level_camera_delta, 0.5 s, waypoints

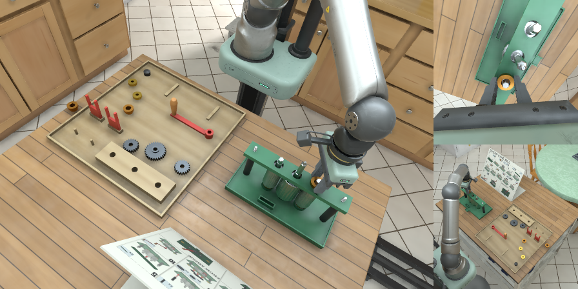R 299 570 323, 0 100 0, 5 0 100, 30. Base. Camera 718, 8 81 58, 99 -10 0

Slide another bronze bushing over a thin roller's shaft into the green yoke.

R500505500500500500513 B500500500
